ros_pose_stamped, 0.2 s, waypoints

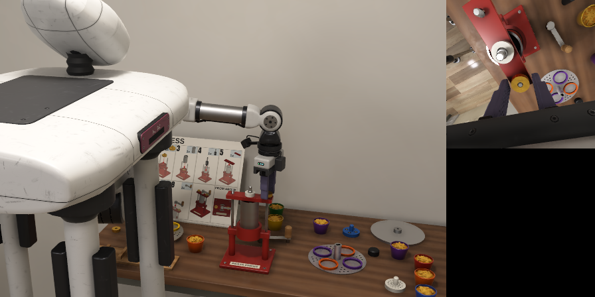R 660 -309 234, 0 0 -100, 97 -26 0, 37. Base. Camera -791 -505 874, 92 21 -33, 23 -97 1
pose: {position: {x: 0.6602, y: -0.3094, z: 0.2337}, orientation: {x: 0.793, y: 0.609, z: 0.000, w: 0.001}}
gripper: {position: 0.0366}
base: {forward: 0.0000, left: 0.0000, turn_left: 0.000}

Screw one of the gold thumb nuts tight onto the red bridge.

pose: {position: {x: 0.6603, y: -0.3093, z: 0.2330}, orientation: {x: 0.789, y: 0.615, z: 0.000, w: 0.000}}
gripper: {position: 0.0000}
base: {forward: 0.0002, left: -0.0002, turn_left: 0.000}
